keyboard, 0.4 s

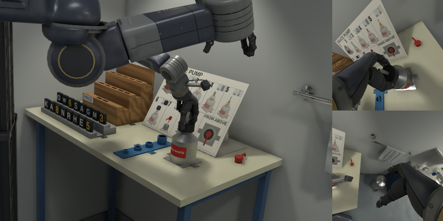R 182 153 1134, 0 100 0, 98 0 22, 96, tips 15 -12 123, 21 106 124, 4 106 125, -13 107 122, -28 104 102. L 112 451 1361, 0 100 0, -48 0 -88, 50, tips 15 -13 124, 24 -78 125, 6 -79 125, -10 -40 57, -21 -40 52. Base. Camera 589, 2 29 96, 100 -8 0

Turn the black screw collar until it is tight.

L> a1 s2 k1 e43 x15 ring 0 -1 -1 little 0 -1 -1
